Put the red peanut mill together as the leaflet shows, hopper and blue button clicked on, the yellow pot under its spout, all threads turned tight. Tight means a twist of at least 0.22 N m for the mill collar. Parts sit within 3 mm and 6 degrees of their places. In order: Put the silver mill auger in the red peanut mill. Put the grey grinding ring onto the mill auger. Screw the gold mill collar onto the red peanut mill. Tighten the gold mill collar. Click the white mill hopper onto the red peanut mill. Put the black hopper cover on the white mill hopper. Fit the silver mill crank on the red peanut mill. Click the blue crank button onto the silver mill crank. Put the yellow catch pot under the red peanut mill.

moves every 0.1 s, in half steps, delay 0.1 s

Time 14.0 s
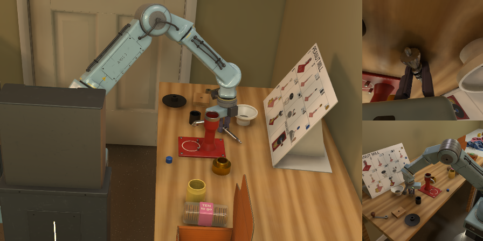C532 R562766660506599492582500558019e493668658

hold
hold
hold
hold
R505488504499496502500
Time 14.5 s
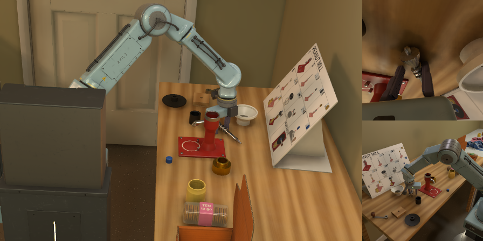C532 R562766660506599492582500558038e493668658

R506476508497492500500
R506460508497476497500
R506448508495456496500
R511440509497438495500
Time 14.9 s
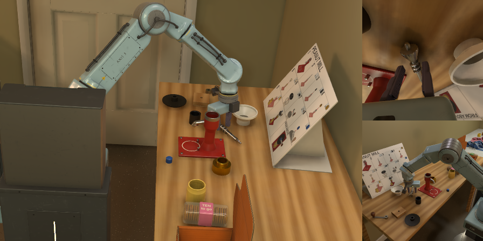C532 R563761661508599491576500565038e492666657

R514436511495428493500
R518436510496422492500
R518440510498422490500
R521446507498424490500
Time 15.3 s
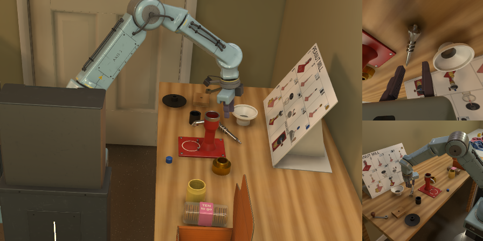C532 R566747663517598494534500594038e488658650

R521448507500422490500
R522450502502422491500
R521450499505422491492
R522454495505426491500
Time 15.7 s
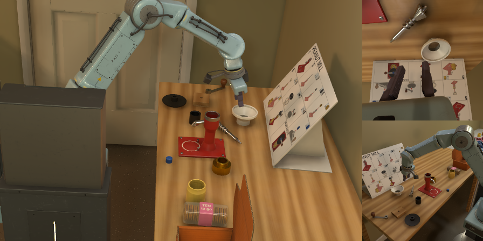C532 R570735664525597506476500597038e487653639

R522464489506430492500
R514486480508434494500
R504512470507436495500
R493532468508432494500
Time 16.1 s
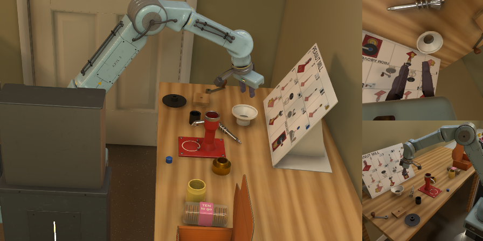C532 R574728662523595523430500571030e490652626

R486544467511426496500
R483548468513422497500
R483550470511422499500
R481552469511422499500
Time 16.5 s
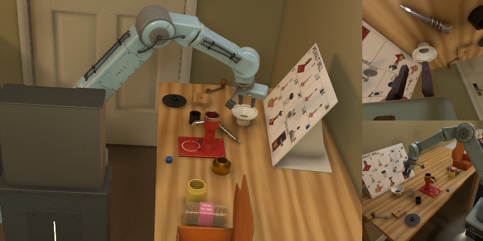C532 R572736655509592538403499525030e498656612

R483556468513422500500
R486560467512424502500
R487560469510430503500
R490548474507448504500
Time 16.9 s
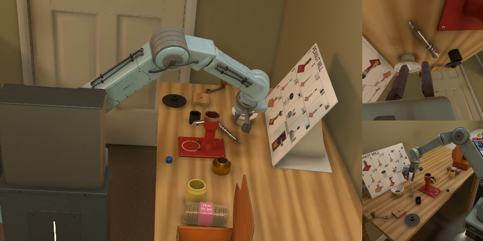C532 R568749648485589544405500467030e509667600

R496532483503468503500
R498516493502484501500
hold
hold
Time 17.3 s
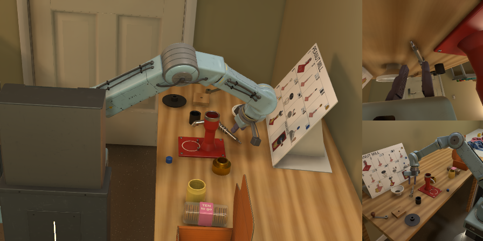C532 R567756644471587541418499442030e515675597

hold
hold
R492512509
R486524517
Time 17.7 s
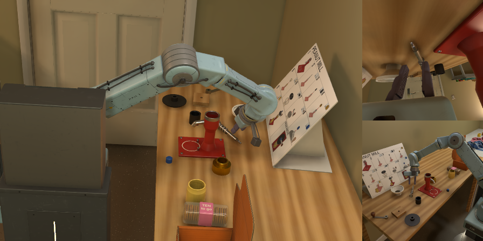C532 R567757644471587541418500442030e515675597

R485534521
R488536521
R494526516
R502512510
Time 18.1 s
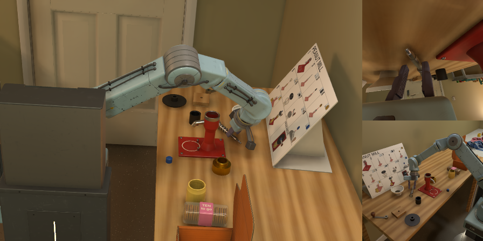C532 R564763648471587541418499442030e517676598

hold
R502502501
R500500500500500500470
hold
hold
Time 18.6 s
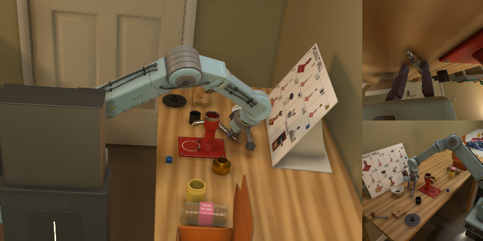C532 R565765649471587541418499442030e517678599

hold
hold
hold
hold
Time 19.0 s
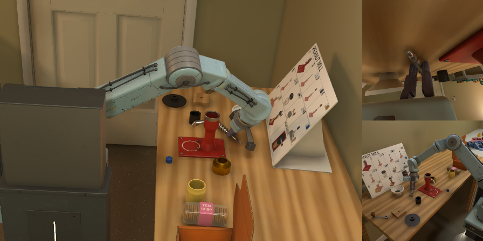C532 R565765649471587541418499442011e517678599

hold
hold
hold
R500480500497498497500
R500456500492498494500
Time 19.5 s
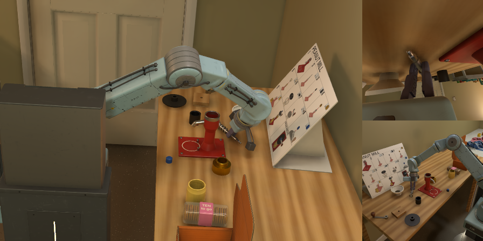C532 R565765649471587541418499442010e517678599

R498426499478498482500
R498408496463496472500
R495394493450492464500
R495390491443492459500
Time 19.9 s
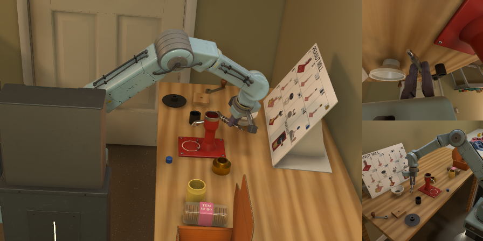C532 R564750649481595526419500441010e508665606

R490394487440492453500e402428565
R484396482437492451500e402436556
R478398477437492451500
R472400471438492449500
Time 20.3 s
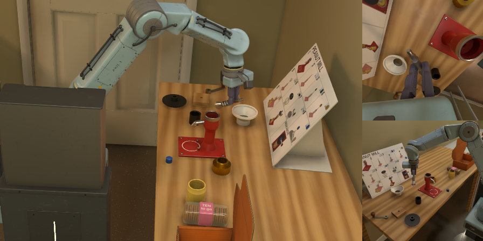C532 R562727646514597483423500436010e487649620

R462408461441492449500
R453418451443492450500
R445444447450494456500
R445474447461494463500
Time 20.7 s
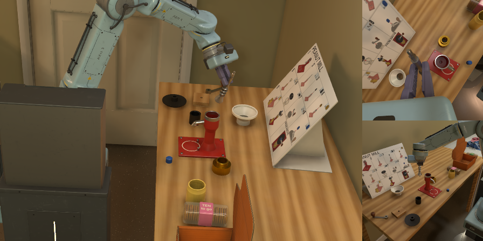C532 R555710639545574450426500433010e466640625

R459502461472496474500
R478518479483498486500
R495518493492500494500
R497508497497500497500
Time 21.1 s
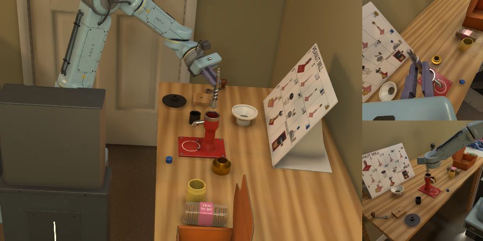C532 R545706630562545436429500430010e458637624

hold
hold
hold
R503512500
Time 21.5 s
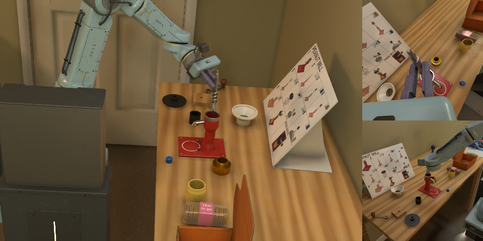C532 R545707629563544436429500430010e459637625

R506526499
R506540499
R503546500
R501540498
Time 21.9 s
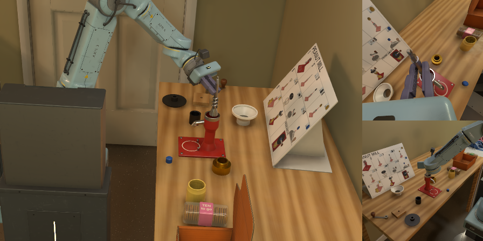C532 R546714629563544436429500430010e462639626

R500532500
R500522500e517508501
R500524500
R503526500
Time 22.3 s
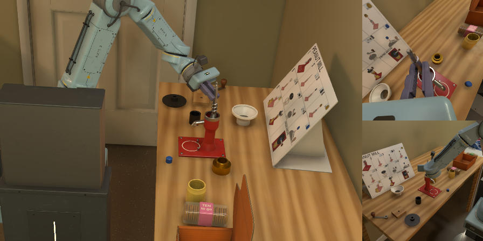C532 R546717629564542435428501430010e466640628

hold
hold
hold
R504510498
R504492498
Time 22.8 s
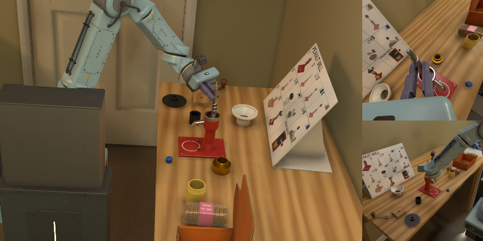C532 R546717629564541435428501430010e466640628

R501470498
R500450500
R500454500
R502466501
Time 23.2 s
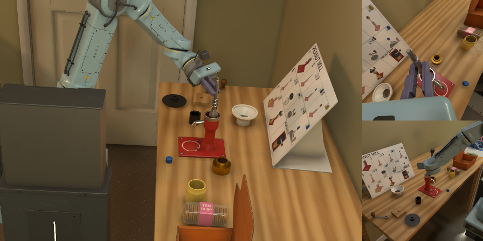C532 R546712629563544436429500430010e462639626

R500480500
hold
hold
hold
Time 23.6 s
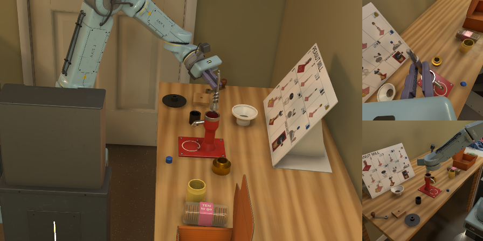C532 R546707629563544436429500430010e459638625

hold
R499514502
R499528502
R500540503
R500546500
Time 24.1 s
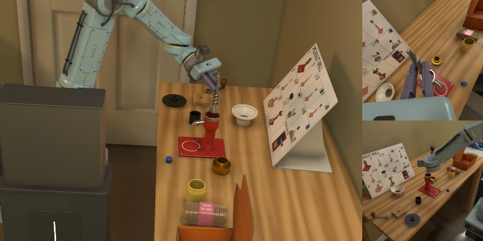C532 R546710629563544436429500430010e461638626

R500542500
R500532500
R498522499
R500526500
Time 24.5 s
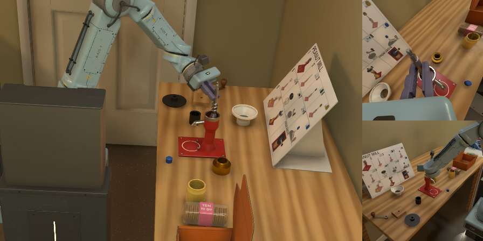C532 R546717630563543436429501430011e466640628

hold
R503528500
hold
hold
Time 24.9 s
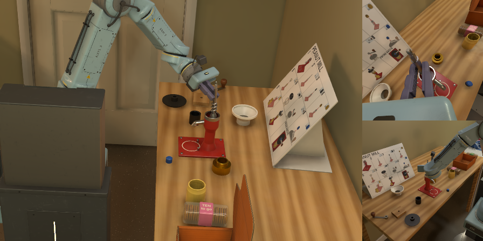C532 R545718630564541435428502430011e466640629

R504510498
R504492498
R503470497
R500452497
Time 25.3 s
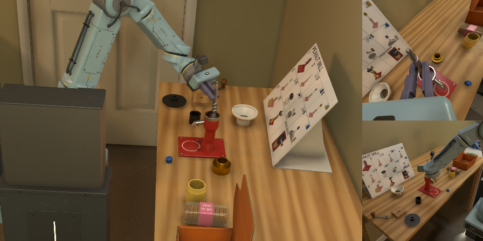C532 R546717630563543436429500430010e465640628

R500454500
R502466501
R500480500
hold
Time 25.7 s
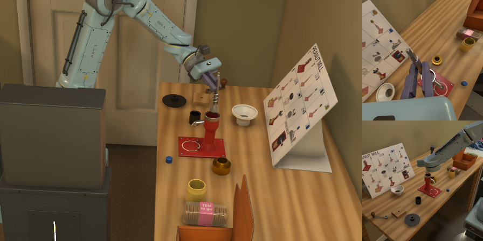C532 R546709629563544436429500430010e460638625

hold
hold
hold
R499514502
R499528502
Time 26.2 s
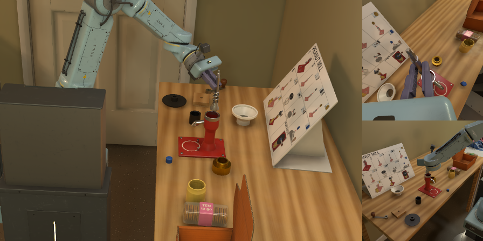C532 R546708629563544436429500430010e459638625

R500540503
R500546500500502500500e532510511
R500540500e531510507
R501532498
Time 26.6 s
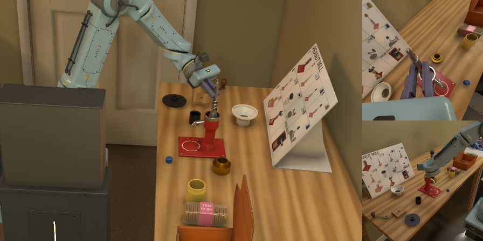C532 R546717630562544435428500431010e464640628

R498524499
R500526500
hold
hold
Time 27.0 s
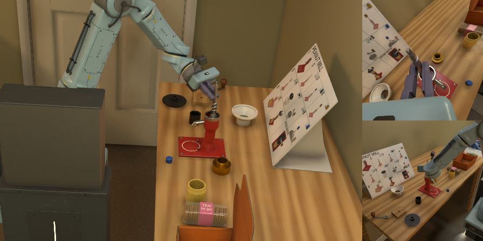C532 R545718630564541435428501431010e467640629

hold
R503514497
R503504497
R501496496
R497490495
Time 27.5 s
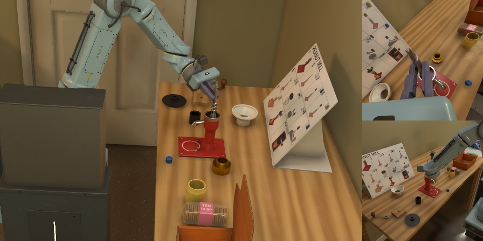C532 R546718630563542435428501431010e466640628

hold
hold
hold
hold
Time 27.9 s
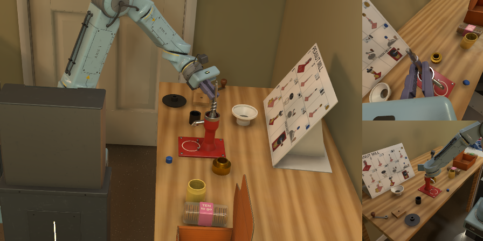C532 R545717629562544435428500431010e465640627

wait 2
R500504500
R500508500
R500510500
R500510500
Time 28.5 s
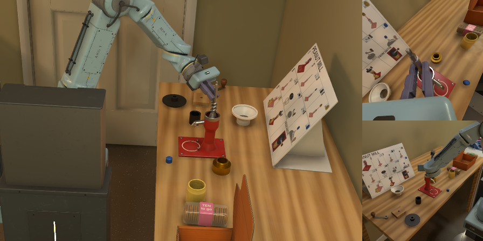C532 R545717629562544435428500431010e465640627

R500510500
R500510500
R500512500
R500508500
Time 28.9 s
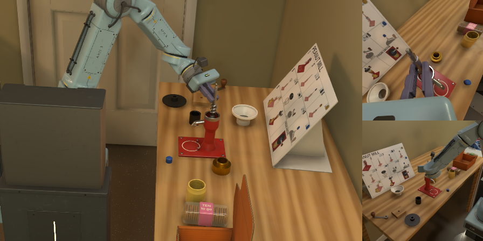C532 R545719629562544435428500431010e466640628

hold
R500500500
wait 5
R500500500500500500519
hold
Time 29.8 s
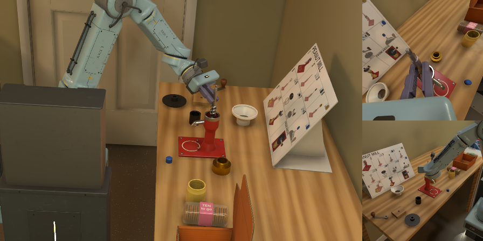C532 R545720629562544435428500431010e467641628

hold
hold
hold
hold
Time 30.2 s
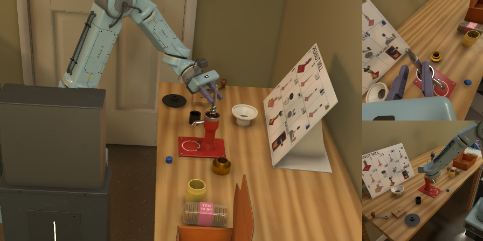C532 R545720629562544435428500431030e467641628

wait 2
R490496502
R480492509502500501500
R466490532506500505500
R460496555510502510520
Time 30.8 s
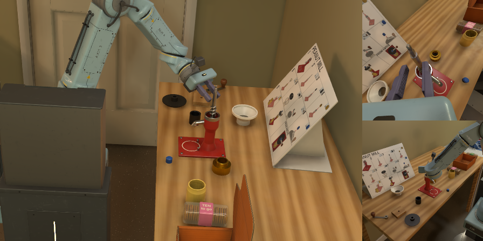C532 R542719631562545436428500431030e465640628

R459514575514502514500
R462534583519504518500
R467550584522504521500
R473560579523504522500
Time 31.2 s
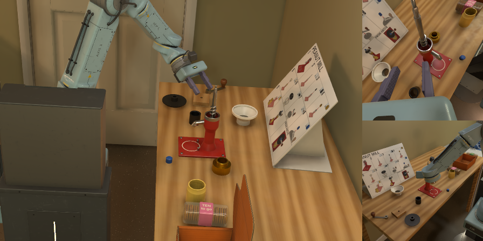C532 R534723647555559441427500432050e463640631

R479570573523504522500
R484576567522504521500e550526528
R490578556520504517500e554530526
R496576543517504514500
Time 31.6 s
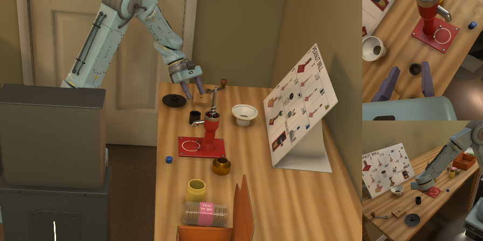C532 R529739663543576451425499434050e472645638

R498558527512502510500
R499538514
R502516504504500501500
R502506501
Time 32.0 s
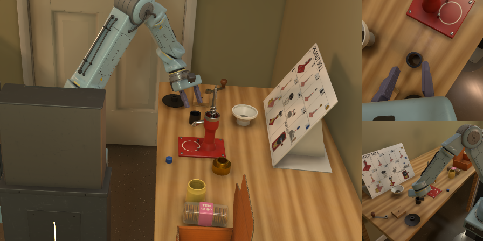C532 R529750668537582456424500435050e480650642

hold
R498500499
hold
hold
hold
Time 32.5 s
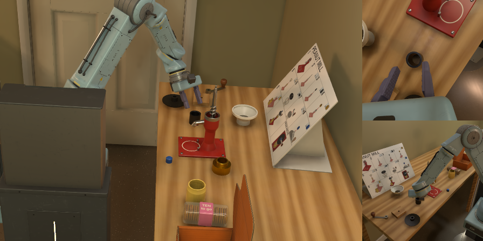C532 R529750668537582457424500435050e480650642

R505508494
R510518488
R514526483
R513528485
R512522492
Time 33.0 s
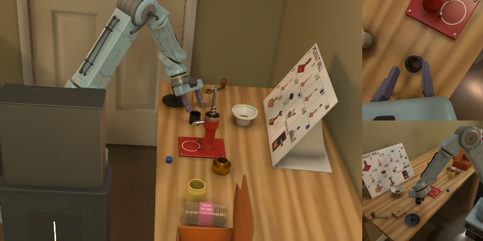C532 R531754666537582457424500435050e482651642

R510512498
hold
hold
R502500501500500500460
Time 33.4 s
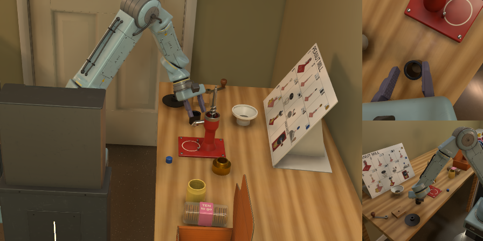C532 R533757664537582457424500435050e484653643

R502500501500500500460
R500500500500500500460
R500500500500500500461
hold
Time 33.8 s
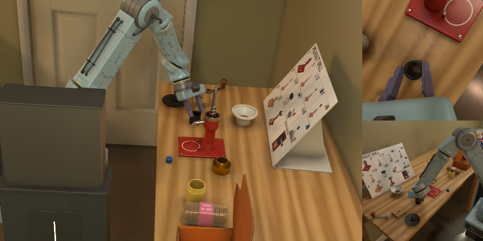C532 R533757665537582457424500435039e484653643

hold
hold
hold
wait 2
R500480500
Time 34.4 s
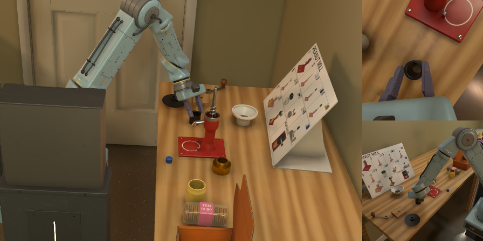C532 R533757665537582457424500435039e484653643

R501454498500498500500
R501424496500494500500
R504402493500490500500
R506390487500488500500e442460447
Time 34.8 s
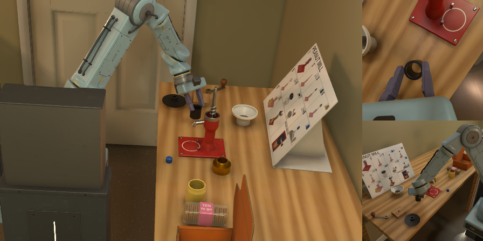C532 R533748664538582457426500433039e479649639

R508388481500488500500
R510394472500488500500
R512394466500486500500
R514398457500486500500
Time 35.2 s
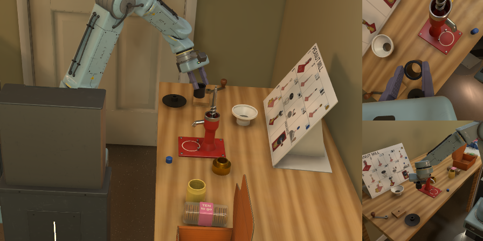C532 R534724660542582461432500427039e466640628

R517402452500486500500
R522408443500486500500
R524414434500486500500
R525426422500486500500
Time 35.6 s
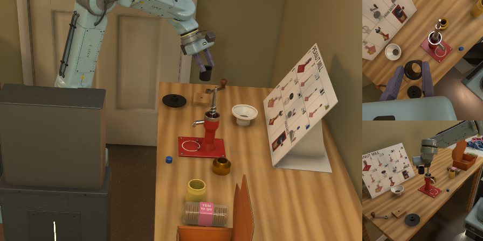C532 R538702649546582466440500420039e453636620

R526442415500488500500
R523470418500490500500
R522500430500492500500
R513538456
